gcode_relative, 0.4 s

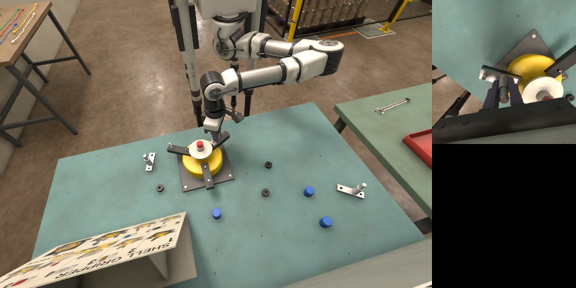R 550 -138 107, 1 1 -100, 87 -50 1, 19. Base. Camera 998 -224 679, -58 10 -81, 24 97 -5

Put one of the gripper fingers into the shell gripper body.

G91 G1 X0.0 Y0.0 Z1.0 A0.0 B0.0 C0.0 S34.2
